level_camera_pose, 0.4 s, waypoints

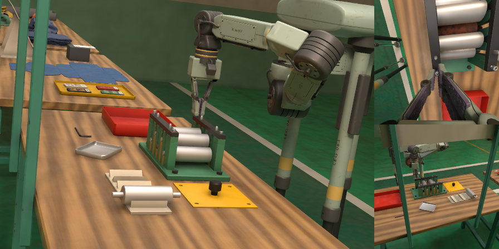R 78 340 1750, 0 100 0, -98 0 -21, 6. Base. Camera 474, 3 22 98, 99 -13 0
R519585687500600500402500479006 B500500500

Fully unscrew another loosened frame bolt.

R519585687500600500418500558014
